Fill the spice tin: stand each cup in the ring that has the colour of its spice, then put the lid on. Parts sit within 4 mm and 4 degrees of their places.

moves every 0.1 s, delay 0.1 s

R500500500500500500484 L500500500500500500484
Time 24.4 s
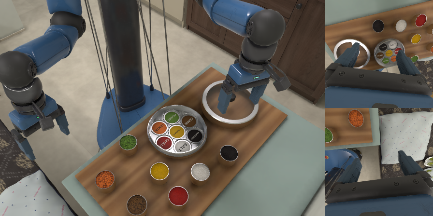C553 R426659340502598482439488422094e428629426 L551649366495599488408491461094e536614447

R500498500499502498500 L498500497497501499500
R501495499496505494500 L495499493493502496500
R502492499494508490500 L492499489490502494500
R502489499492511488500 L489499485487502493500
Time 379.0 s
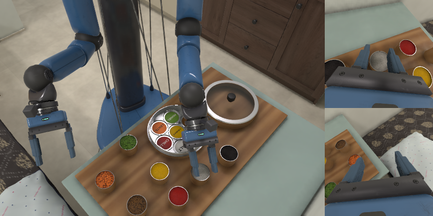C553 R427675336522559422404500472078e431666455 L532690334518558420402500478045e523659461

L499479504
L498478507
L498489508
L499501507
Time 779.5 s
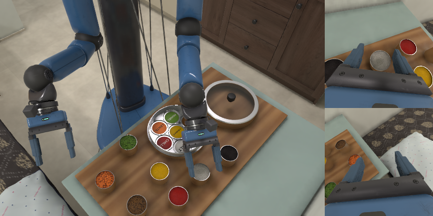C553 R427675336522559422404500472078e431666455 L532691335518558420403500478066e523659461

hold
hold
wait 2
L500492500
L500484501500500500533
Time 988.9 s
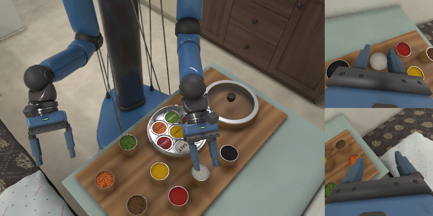C553 R427675336522559422404500472078e431666455 L532683336518558420402500478045e523659462

L499504503
hold
L500501500
hold
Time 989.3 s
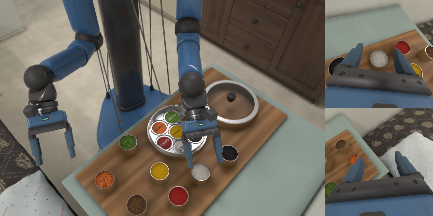C553 R427675336522559422404500472078e431666455 L531683338518558420402500478078e523660464

hold
hold
L501506497
L501512495
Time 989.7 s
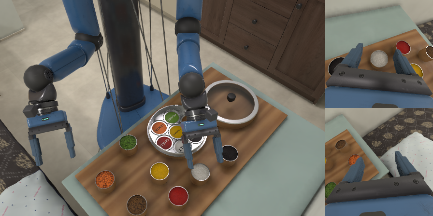C553 R427675336522559422404500472078e431666455 L531684338518558420402500478078e523660464

L501513494
L501512494
L501509496
L501506497500500500467
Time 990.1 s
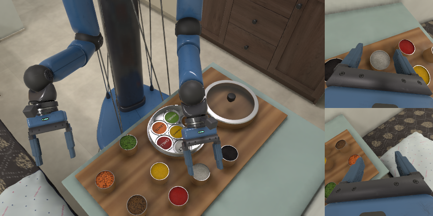C553 R427675336522559422404500472078e431666455 L532690335518558420402500478078e523659462

L500504499
L500502499
hold
hold
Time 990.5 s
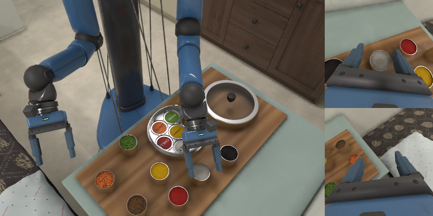C553 R427675336522559422404500472078e431666455 L532691334518558420402500478067e523659461

hold
hold
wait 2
L500492501
L500484501500500500533
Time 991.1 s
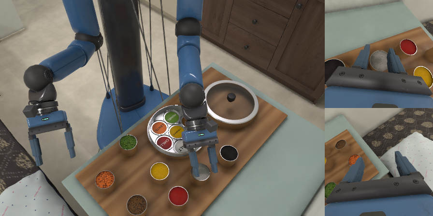C553 R427675336522559422404500472078e431666455 L532691334518558421402500478045e523659461

L499479504
L498478507
L498489508
L499501506
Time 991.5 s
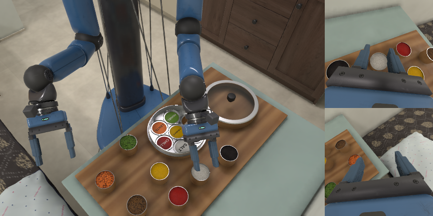C553 R427675336522559422404500472078e431666455 L532683336518558421402500478050e523659462

L500504504
hold
hold
hold
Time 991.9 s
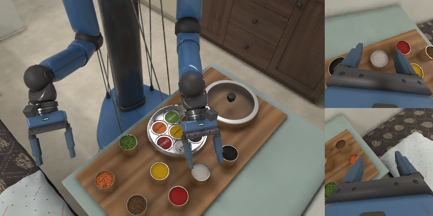C553 R427675336522559422404500472078e431666455 L531683338518558420402500478078e523660464

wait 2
L500506497
L500513494
L501514493
L501512494
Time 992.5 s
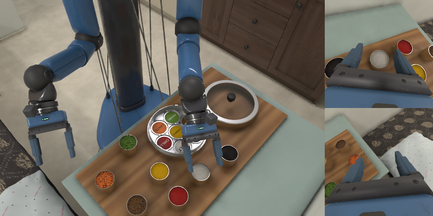C553 R427675336522559422404500472078e431666455 L531687336518558421402500478078e523659463

L501509496
L501506498500500500467
L500503499
L500502499
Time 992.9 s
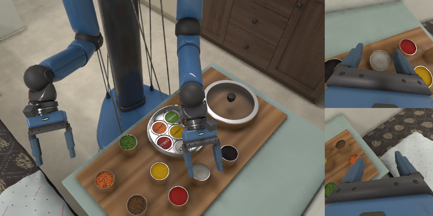C553 R427675336522559422404500472078e431666455 L532691335518558421403500478076e523659461

hold
hold
hold
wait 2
L500492500
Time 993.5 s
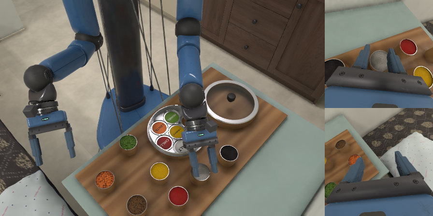C553 R427675336522559422404500472078e431666455 L532691334518558421402500478045e523659461

L500484501500500500533
L499478504
L498478508
L498489508
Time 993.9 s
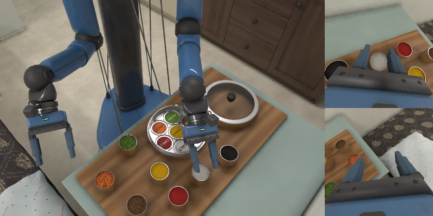C553 R427675336522559422404500472078e431666455 L532684336518558421402500478045e523659461

L499501507
L500504503
L500502501
hold
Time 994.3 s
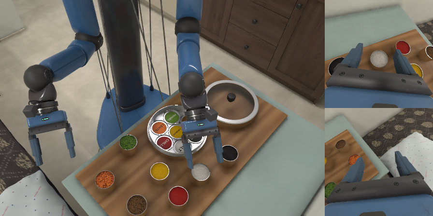C553 R427675336522559422404500472078e431666455 L531683338518558421402500478078e523660464

hold
L501506497
L501512494
L502514494
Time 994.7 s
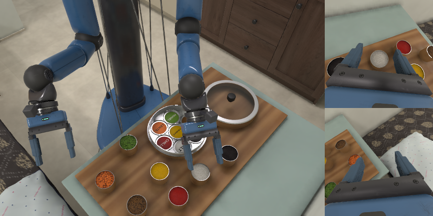C553 R427675336522559422404500472078e431666455 L531685337518558421403500478078e523660463

L501512494
L501509496
L500506498499500500467
L500504499
